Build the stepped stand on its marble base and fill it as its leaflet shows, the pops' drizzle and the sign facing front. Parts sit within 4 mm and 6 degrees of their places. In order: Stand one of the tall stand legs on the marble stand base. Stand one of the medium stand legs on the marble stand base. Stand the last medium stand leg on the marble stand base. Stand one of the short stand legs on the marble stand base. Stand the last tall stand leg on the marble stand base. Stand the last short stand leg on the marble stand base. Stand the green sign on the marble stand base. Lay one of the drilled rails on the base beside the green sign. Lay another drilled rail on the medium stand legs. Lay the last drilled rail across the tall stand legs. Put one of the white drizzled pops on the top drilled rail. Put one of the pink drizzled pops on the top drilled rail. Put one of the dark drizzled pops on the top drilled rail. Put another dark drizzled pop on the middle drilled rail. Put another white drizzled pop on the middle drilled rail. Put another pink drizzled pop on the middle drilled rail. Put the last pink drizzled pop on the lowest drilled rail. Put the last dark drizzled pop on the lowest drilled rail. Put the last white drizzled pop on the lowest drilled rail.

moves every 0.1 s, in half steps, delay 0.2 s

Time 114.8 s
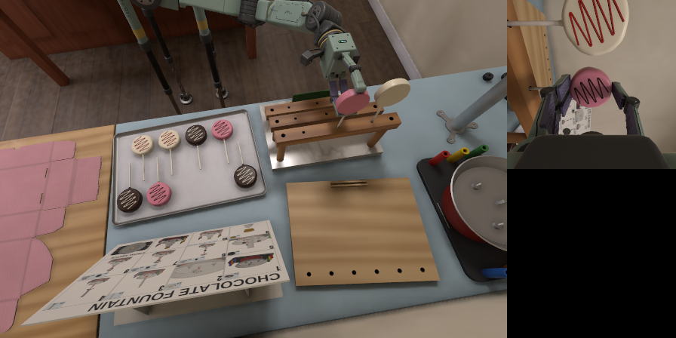C567 R549612337514502401504400499074e494647466

hold
hold
hold
hold
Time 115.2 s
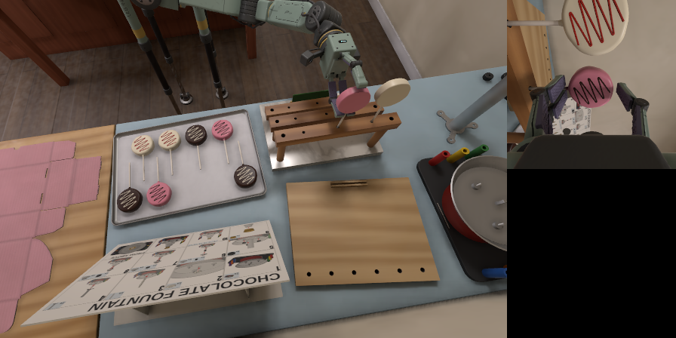C567 R549612337514502401504400499084e494647466

R501500508
R500500516
R498500528e502498531
R493500535504500501500e502494541
R482504540520500503500
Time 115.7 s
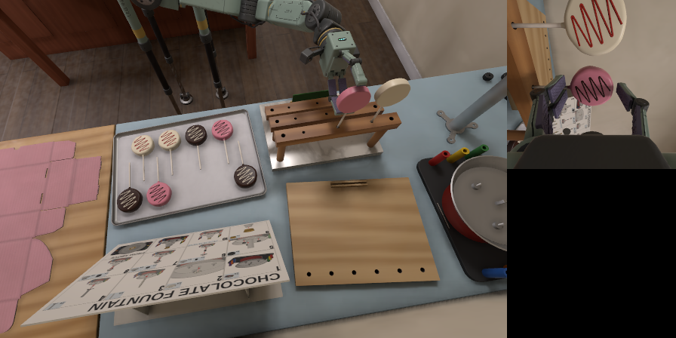C567 R549612340514502401504400499084e494648470

R466512535536500505500
R440524521553500508500
R418538506567502512494e510374516
R400546491577500513500e503358480
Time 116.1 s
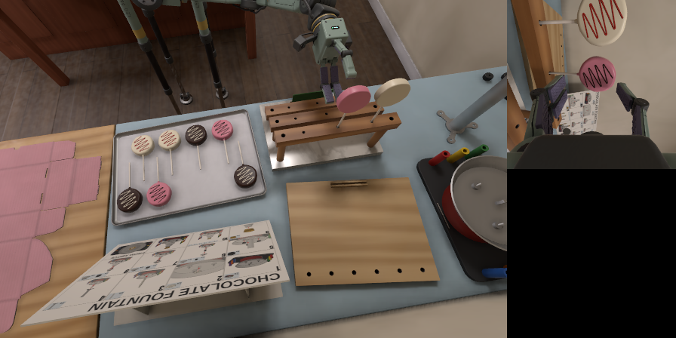C567 R542615347514525404508403476084e495636480

R391550482579500512500e494362443
R383554470579500512500e486380403
R380556462579500512500e475398369
R381562456577500511500e462424345
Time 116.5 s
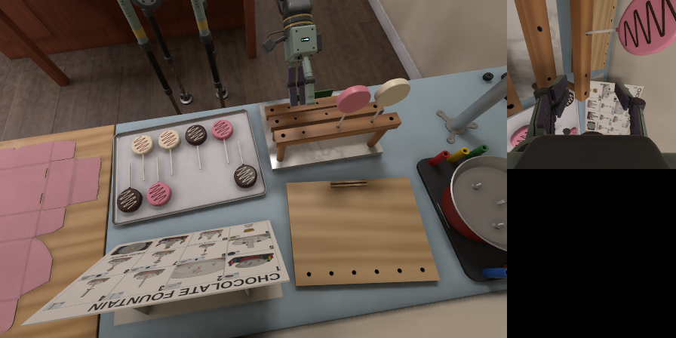C567 R520625344510572432515431429078e495609470

R388568449573500511500e449454327
R406578441563498509500e439490325
R417588431555500508500e425520327
R442594429540500506500e422538347
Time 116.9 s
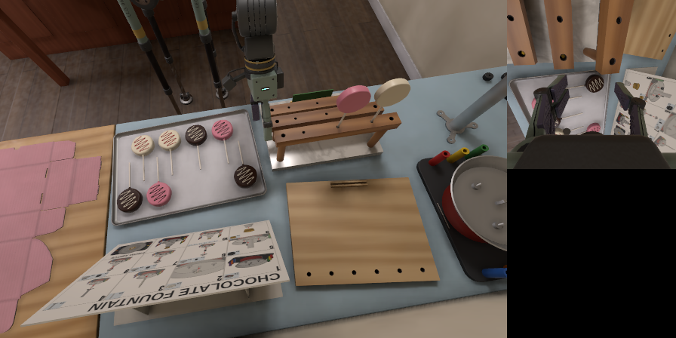C567 R497640334503597477520477405078e485598436

R462594428528500504500
R484578441514500500500
R495560455506500499500
R502532476
